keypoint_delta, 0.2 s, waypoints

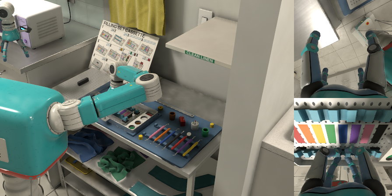R -165 1005 1431, -15 97 -19, 12 -17 -98, 17, tips 0 -14 122, 15 0 122, 0 16 122, -16 0 122. L -650 779 1601, 0 100 0, 94 0 -35, 126, tips 0 73 123, 73 0 123, 0 -73 123, -73 0 123. Base. Camera 1789, 0 55 84, 100 0 0

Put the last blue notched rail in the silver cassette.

R483501477533501527530512553t500518490i473501481m499471481r528501481 L501500500499499500499499501 B499500500
